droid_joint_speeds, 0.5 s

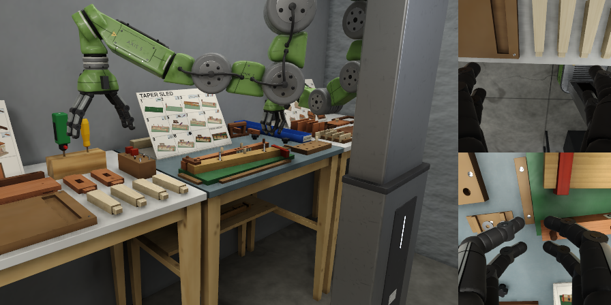R joints 12 1 43 69 121 147 24, 513 -291 100, 0 0 -100, 10 99 0, 22, tips 18 -19 146, 18 19 146, -18 19 147, -18 -18 147. L joints 45 3 82 32 73 -162 117, 411 528 243, 0 0 -100, 0 -100 0, 126, tips 18 74 147, 18 -74 147, -18 -74 147, -18 74 147. Torso joints 808. Base. Camera -467 908 436, 70 -66 -27, -69 -73 1

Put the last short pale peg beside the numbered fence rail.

[0.54, 0.20, -0.14, -0.14, 0.15, -0.17, -0.15, 0.82, 0.000, 0.000, 0.000, 0.000, 0.000, 0.000, 0.000, 0.000, 0.000, 0.000, 0.000, 0.000, 0.00, 0.00, 0.00, 0.00, 0.00, 0.00, 0.00, 0.00, 0.000, 0.000, 0.000, 0.000, 0.000, 0.000, 0.000, 0.000, 0.000, 0.000, 0.000, 0.000, 0.000, 0.000, 0.000, 0.000]
